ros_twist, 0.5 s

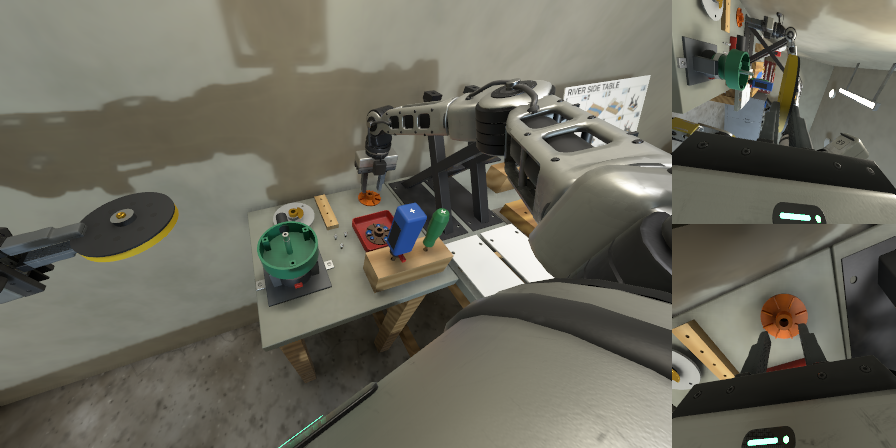R 539 -416 53, 0 1 -100, -32 -95 -1, 40. L 452 170 260, -8 -100 0, 0 0 100, 13. Base. Head -30 48. Camera 109 -39 502, 58 -33 -74, -50 -87 0

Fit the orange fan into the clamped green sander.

right_twist: {linear: {x: 0.005, y: -0.002, z: -0.027}, angular: {x: 0.00, y: 0.00, z: 0.04}}
right_gripper: {position: 0.040}
left_twist: {linear: {x: 0.000, y: 0.000, z: 0.000}, angular: {x: 0.00, y: 0.00, z: 0.00}}
left_gripper: {position: 0.000}
cmd_vel: {linear: {x: 0.000, y: 0.000}, angular: {z: 0.000}}
head: {pan: 0.00, tilt: 0.00}
